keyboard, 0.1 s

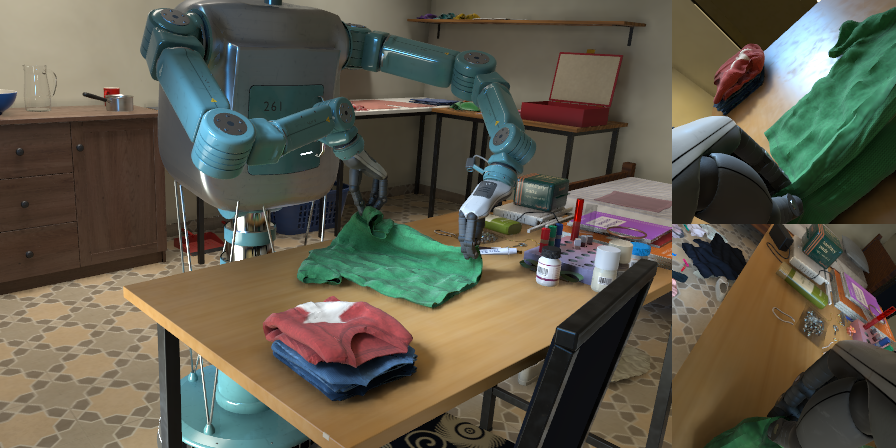R 74 350 1321, -8 100 -3, 92 9 39, 0, tips 13 46 122, 19 56 125, 4 54 124. L 277 378 1155, 0 100 0, 61 -1 79, 0, tips 15 -45 122, 16 -59 125, 4 -54 123. Base. Camera 440, 1 28 96, 100 -4 0

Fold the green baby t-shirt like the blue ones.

-
